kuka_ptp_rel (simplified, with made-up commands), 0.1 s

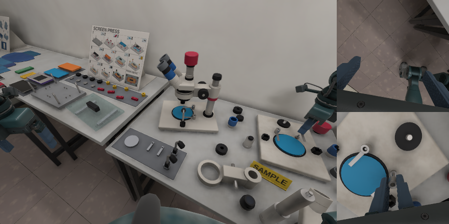R joints 112 80 -122 80 -85 81 147, 414 -558 832, 0 0 -100, 52 -85 0, 14. L joints 99 74 -96 110 93 -92 36, 408 362 887, -1 1 -100, 0 -100 -1, 110. Torso joints 296. Base. Camera 113 -10 1232, 75 -9 -65, -12 -99 0

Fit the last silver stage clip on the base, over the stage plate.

R: PTP_REL {A1 -0.09, A2 0.05, A3 -0.03, A4 0.04, A5 -0.01, A6 -0.12, A7 -0.01}
R: GRIP(0.0)
